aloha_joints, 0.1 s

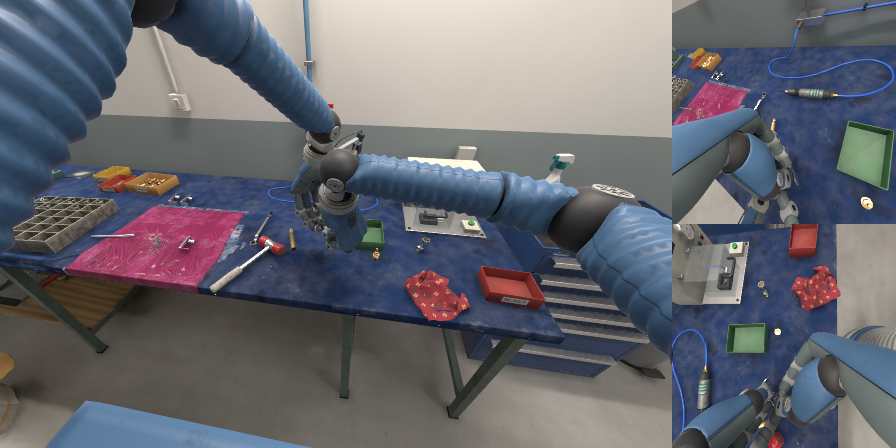R joints 86 10 94 95 64 87 22, 707 137 182, 54 60 -59, -10 -65 -75, 2, tips 27 56 197, 29 96 200, 11 72 101, -19 69 90. L joints 130 -1 19 80 -37 -50 91, 757 148 172, -21 -31 -93, -54 -76 37, 3, tips 26 -63 195, 36 -92 199, 7 -92 199, -23 -93 194. Torso joints 342. Camera 110 15 641, 79 13 -59, 16 -99 0
[2.264, -0.020, 0.326, 1.397, -0.643, -0.879, 1.587, 0.02, 0.026, -0.063, 0.195, 0.036, -0.092, 0.199, 0.007, -0.092, 0.199, -0.023, -0.093, 0.194, 1.494, 0.172, 1.648, 1.659, 1.117, 1.517, 0.376, 0.01, 0.027, 0.056, 0.197, 0.029, 0.096, 0.200, 0.011, 0.072, 0.101, -0.019, 0.069, 0.090, 0.342]

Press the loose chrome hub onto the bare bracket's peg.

[2.264, -0.021, 0.327, 1.396, -0.640, -0.882, 1.588, 0.00, 0.027, -0.085, 0.187, 0.036, -0.073, 0.192, 0.007, -0.085, 0.196, -0.022, -0.090, 0.193, 1.491, 0.168, 1.643, 1.655, 1.108, 1.509, 0.379, 0.00, 0.029, 0.071, 0.192, 0.031, 0.081, 0.195, 0.011, 0.072, 0.101, -0.019, 0.069, 0.091, 0.342]
